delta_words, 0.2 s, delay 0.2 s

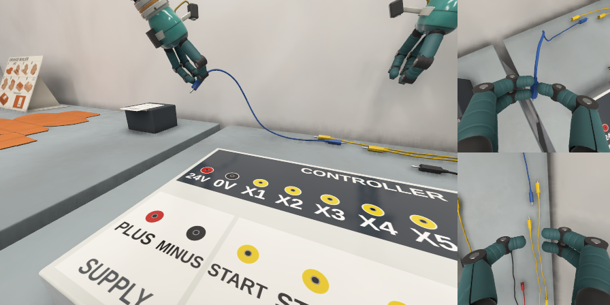R 354 23 428, -13 96 24, 46 -15 87, 22, tips 0 -20 129, 12 19 130, -12 19 130. L -68 22 487, 45 84 30, 58 -2 -82, 5, tips 0 13 131, 12 -7 131, -12 -11 131. Base. Head 0 23. Camera 983, 0 39 92, 100 0 0

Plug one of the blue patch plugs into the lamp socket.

R up 1 tipaway 0 close 1t500500500i500500500m500500500 L right 52 up 1 near 2 cw 3 close 5t500480484i500514491m500518489 B504516529
